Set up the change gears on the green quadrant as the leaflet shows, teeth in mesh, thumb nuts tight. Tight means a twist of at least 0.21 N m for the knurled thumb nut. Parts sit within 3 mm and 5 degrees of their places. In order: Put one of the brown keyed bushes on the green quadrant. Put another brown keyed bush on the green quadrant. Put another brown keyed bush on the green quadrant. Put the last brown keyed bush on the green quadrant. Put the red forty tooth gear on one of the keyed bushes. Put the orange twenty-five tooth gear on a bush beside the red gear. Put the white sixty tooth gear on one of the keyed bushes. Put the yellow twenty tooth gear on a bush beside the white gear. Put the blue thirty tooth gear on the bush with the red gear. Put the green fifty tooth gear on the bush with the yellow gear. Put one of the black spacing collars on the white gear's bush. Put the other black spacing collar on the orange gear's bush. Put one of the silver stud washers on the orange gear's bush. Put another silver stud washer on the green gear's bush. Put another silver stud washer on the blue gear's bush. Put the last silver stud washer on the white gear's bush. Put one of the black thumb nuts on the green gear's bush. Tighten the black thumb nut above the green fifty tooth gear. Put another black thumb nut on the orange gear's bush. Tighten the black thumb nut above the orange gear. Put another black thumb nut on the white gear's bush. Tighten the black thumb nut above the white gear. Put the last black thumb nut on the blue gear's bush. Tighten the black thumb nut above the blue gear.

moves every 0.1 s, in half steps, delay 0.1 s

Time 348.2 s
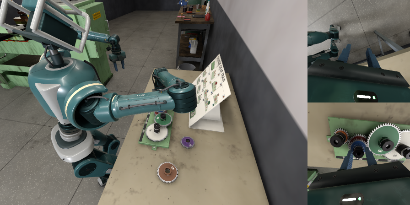C542 R506651414500600501533501405036e521576342 L432640505501600499577500564046e358572509

R500500500500384500500e500502500
R500500500499384498500
R500500500501384497500
R500500500500384500500
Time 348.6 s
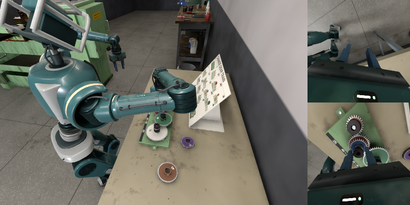C542 R506651414501600501594500465036e521578342 L432640505501600499577500564046e358573509

R500500500500384500500e500502500
R500500500500384500500
R500500500502382499500
R500500500502384499500e500502500
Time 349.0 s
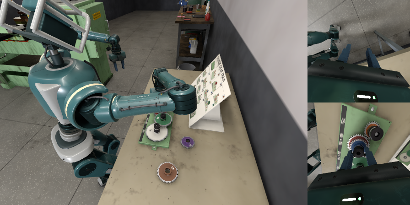C542 R506651414500600501586499551036e521579341 L432640505501600499577500564046e358573508

R500500500499384498500
R500500500499384498500
R500500500500384500500
R500500500500384500500e500500500
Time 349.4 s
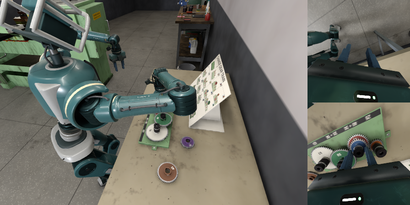C542 R506651414500600501515499599036e521580341 L432640505501600499577500564046e358572509

R500500500500384500500
R500500500500382500500
R500500500500384500500
R500500500501384497500e500502500
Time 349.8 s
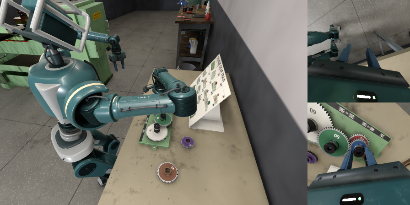C542 R506651414500600501433499574036e521581341 L432640505501600499577500564046e358572509

R500500500501384497500
R500498500500400500464
R500498500500482500500e499496503
R500500500500570500500
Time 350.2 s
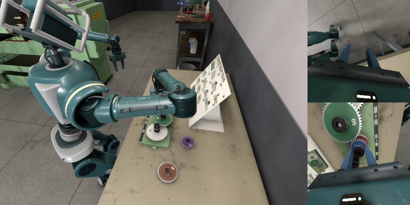C542 R506651414500600501400500510029e521581341 L432640505501600499577500564046e358572509

R503502501500610500500
R503500501500616500500e499494503
R502500499498616501500
R502500499501618502500
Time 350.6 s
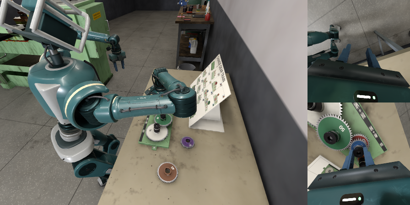C542 R506651414500600501437499578028e521580342 L432640505501600499577500564046e358572509

R503500501501618502500e499494498
R503500501500616500500
R503500501500616500500
R502500499500618500500
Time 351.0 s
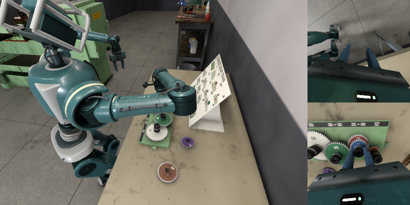C542 R506651414500600501521499598028e521579342 L432640505501600499577500564046e358572509

R502500499500618500500e498490501
R502500499500616500500
R502500499500616500500
R502500499501618502500
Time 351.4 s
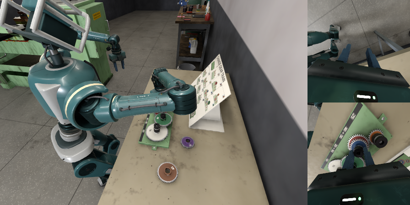C542 R506651414501600501589499546028e521578342 L432640505501600499577500564046e358573509

R502500499501618502500e499494498
R502500499498616501500
R502500499498616501500
R502500499501616502500e498492501
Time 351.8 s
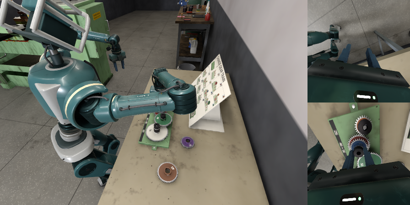C542 R506651414501600501592500460028e521577342 L432640505501600499577500564046e358573509

R502500499501618502500
R502500499498618501500
R502500499498616501500
R502500499500616500500e498490501
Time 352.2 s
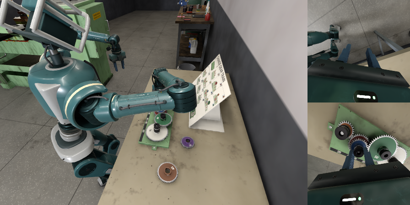C542 R506651414500600501526501404028e521576342 L432640505501600499577500564046e358572509

R502500499500616500500
R502498499500616500500
R502498499500618500500
R502498499500610500500e498490501
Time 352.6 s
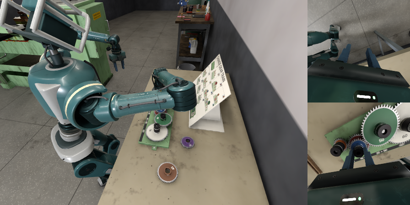C542 R506651414501600501442501418028e520575343 L432640505501600499577500564046e358573509

R502498499500568500500
hold
hold
R502498499500500500500
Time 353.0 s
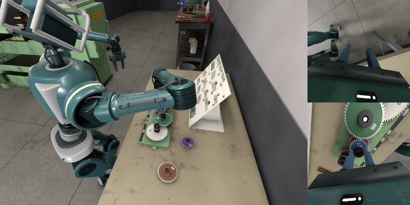C542 R506651414501600501414501449028e520574343 L432640505501600499577500564046e358573508

R502498499500492500510
R502498499500450500508
R502498499500406500500
R500500500500386500500e500502500
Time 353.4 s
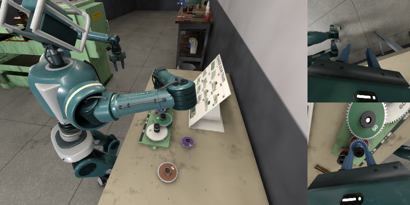C542 R506651413500600501430501428036e520575342 L432640505501600499577500564046e358573509

R500500500500384500500
R500500500500384500500
R500502500499384498500
R500500500499384498500e501502502
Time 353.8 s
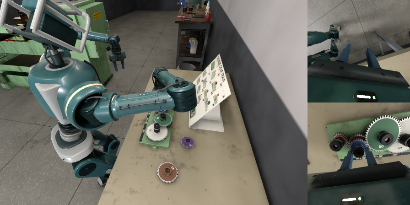C542 R506651413500600501511501401036e521576342 L432640505501600499577500564046e358573508

R498500501500384500500
R500500500500384500500
R500500500500382500500e500502500
R500500500500384500500
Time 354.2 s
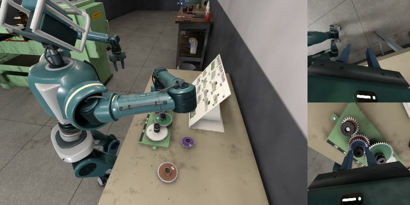C542 R506651413501600500584500445036e521577342 L432640505501600499577500564046e358573509

R500500500500384500500
R500500500500384500500
R500500500500384500500e500500500
R500500500500384500500
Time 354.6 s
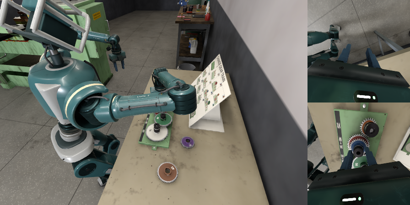C542 R506651414501600501595499530036e521578342 L432640505501600499577500564046e358573508

R500500500500384500500
R500500500500384500500
R500500500500384500500e500500500
R500500500500384500500
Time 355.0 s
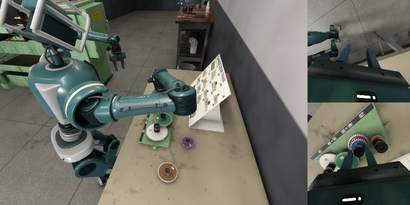C542 R506651414501600501537499593036e521579342 L432640505501600499577500564046e358573508

R500500500500382500500
R500500500500382500500e501504497
R500500500500384500500
R500500500500384500500
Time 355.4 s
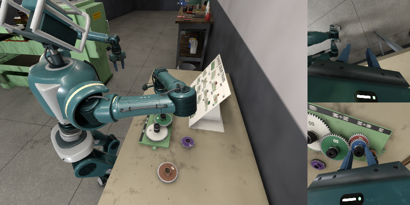C542 R506651414500600501451499587036e521580341 L432640505501600499577500564046e358572509

R500502500500384500500e500500500
R501502502501384497500
R501500502501400497464
R500500500500482500500
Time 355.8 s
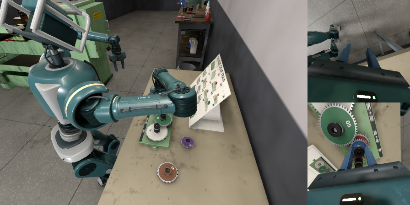C542 R506651414501600501402500519036e521581341 L432640505501600499577500564046e358573509

R500500500500570500500e499494503
R502500499500610500500
R502500499500618500500
R502500499500618500500e500496500
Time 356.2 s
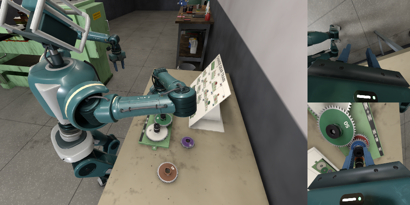C542 R506651414501600501422500563028e521580341 L432640505501600499577500564046e358573508

R502500499501616502500
R503500501501616502500e499496503
R503500501501618502500
R503500501500618500500
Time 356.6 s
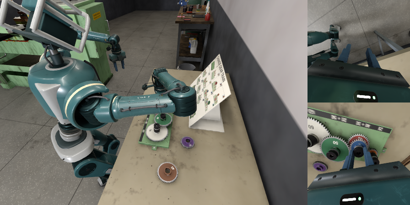C542 R506651414501600501499499600028e521579342 L432639505501600499577500564046e358572509

R502500499500618500500e499496503
R502500499500616500500
R503500501500616500500e499494503
R503500501500618500500
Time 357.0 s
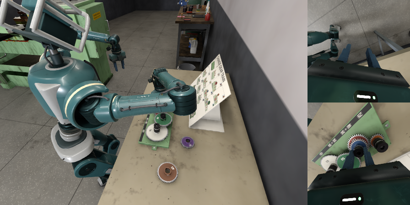C542 R506651414501600501577499564028e521579342 L432640505501600499577500564046e358572509

R503500501500618500500e499494503
R503500501500616500500
R503500501500616500500
R503500501500616500500e499490498
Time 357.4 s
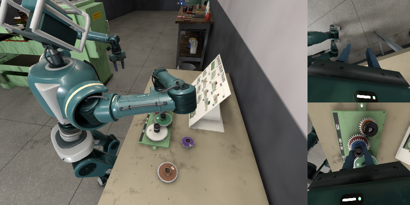C542 R506651414501600500598499481028e521578343 L432640505501600499577500564046e358572509

R503500501500616500500
R503500501500618500500
R503500501502618499500
R503500501502616499500e499492498
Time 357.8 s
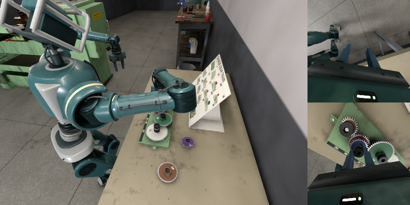C542 R506651414500600500547500412028e521577343 L432640505501600499577500564046e358572509

R503500501500616500500
R503498501500616500500
R503498501502618499500e498490496
R503498501502618499500
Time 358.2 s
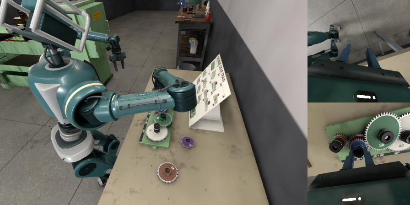C542 R506651414500600500462500408028e520575343 L432640505501600499577500564046e358572509

R503498501500608500500
R503498501500568500500
hold
hold
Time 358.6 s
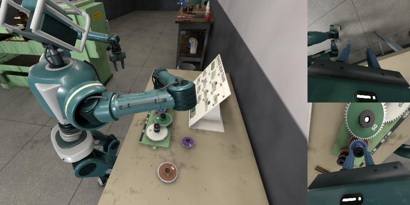C542 R506651414500600501414500449027e520575343 L432640505501600499577500564046e358573509

hold
R502498499502450499510
R502498499502402499508e500500496
R502500499500384500500
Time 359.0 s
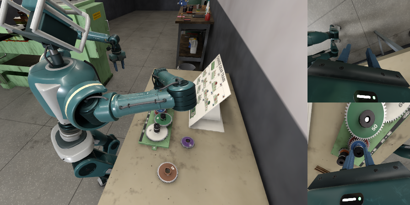C542 R506651414500600501430501429034e520575342 L432640505501600499577500564046e358572509

R500500500500382500500
R498500501500384500500
R498500501500384500500e500502504
R500500500500384500500
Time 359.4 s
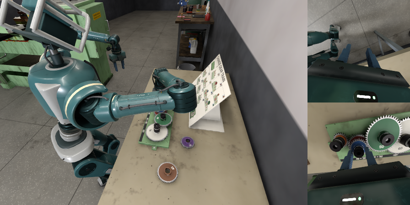C542 R506651414500600501511501401036e521577343 L432640505501600499577500564046e358572509

R500500500500384500500
R500500500500384500500
R500500500500382500500e501502497
R500500500500382500500
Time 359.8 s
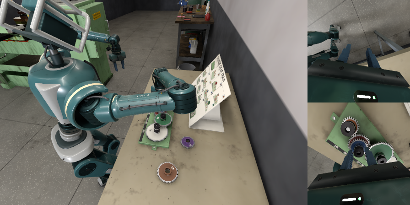C542 R506651414500600500584500445036e521578343 L432640505501600499577500564046e358573509

R500500500500384500500
R502500499501384502500e500502500
R502500499501384502500
R500500500502384499500
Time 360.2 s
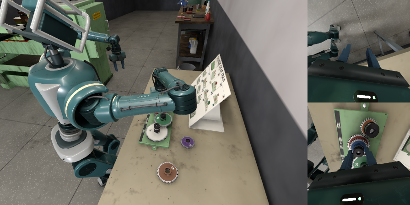C542 R506651414500600500595500531036e521579342 L432639505501600499577500564046e358572509

R500502500502384499500
R500500500500384500500e500500500
R500500500500384500500
R498500501500384500500
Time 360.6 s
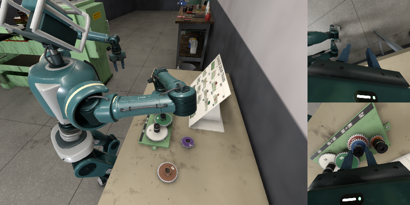C542 R506651414500600500537500593036e521580342 L432640505501600499577500564046e358573509

R500500500500384500500e500500500
R500500500500384500500
R500500500500384500500
R500502500500384500500
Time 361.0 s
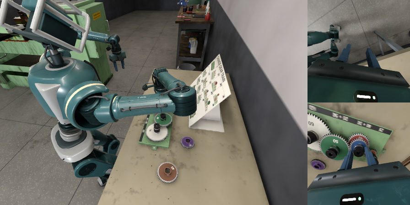C542 R506651414501600500451500587036e521580342 L432640505501600499577500564046e358572509

R500500500500382500500e500500500
R500500500500384500500
R500502500500400500464
R502502499500478500500
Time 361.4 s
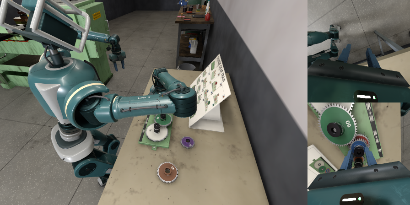C542 R506651414500600501402500519036e521581342 L432640505501600499577500564046e358572509

R502500499500564500500e499494498
R502500499499604498500
R502500499499612498500
R502500499500612500500
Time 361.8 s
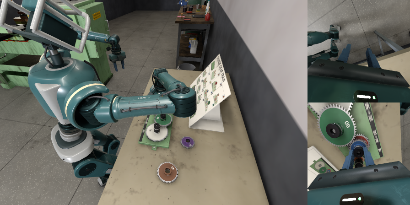C542 R506651414500600500419500559028e521581342 L432640505501600499577500564046e358573508

R502500499500610500500e499492503
R502500499500610500500
R502500499500610500500
R502500499500610500500
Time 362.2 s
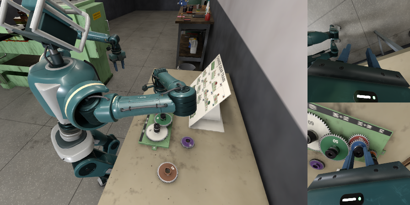C542 R506651414500600500490500600028e521580342 L432640505501600499577500564046e358572509

R502500499498610501500e498492505
R502500499498610501500
R502500499500610500500
R502500499500610500500
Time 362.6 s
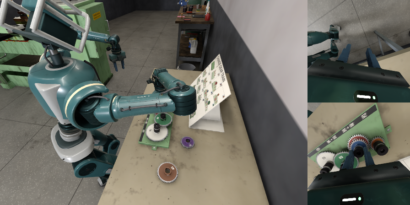C542 R506651414500600500567500574028e521579342 L432640505501600499577500564046e358573509

R502500499498610501500e499494503
R502498499498610501500
R502498499498610501500
R502498499500610500500
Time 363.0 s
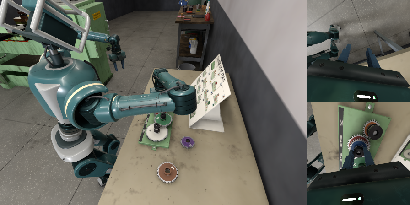C542 R506652414500600500600500500028e521579342 L432640505501600499577500564046e358572509

R502498499500610500500e498490501
R503498501500610500500
R503498501500602500500
R503500501500564500500
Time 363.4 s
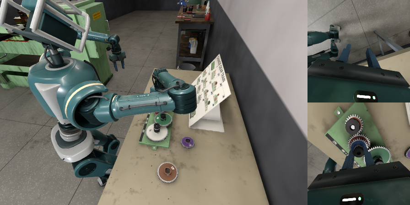C542 R506651414500600501569501427028e521578342 L432640505501600499577500564046e358572509

R502500499500524500500
hold
hold
R502500499498522501500
